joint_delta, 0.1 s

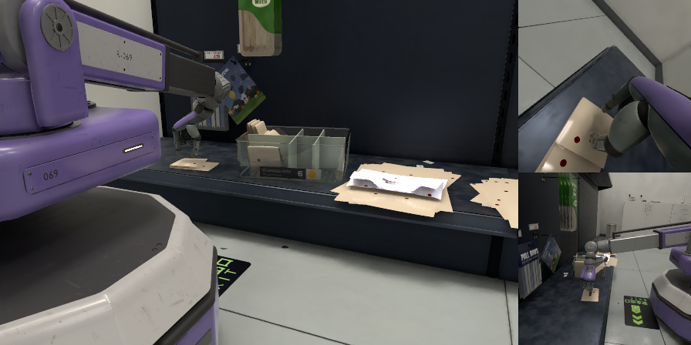R joints -99 79 243 37 -79 -94, -163 676 211, 1 0 -100, -100 -9 -1, 19, tips 15 21 122, 15 74 123, 6 36 87, -9 31 79, -18 32 70. Torso joints 56. Camera 607 -378 534, -42 86 -29, 90 44 -2

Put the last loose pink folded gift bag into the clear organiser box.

R504485502503530516500t500500500i500500500m500500500r500500499l500501501
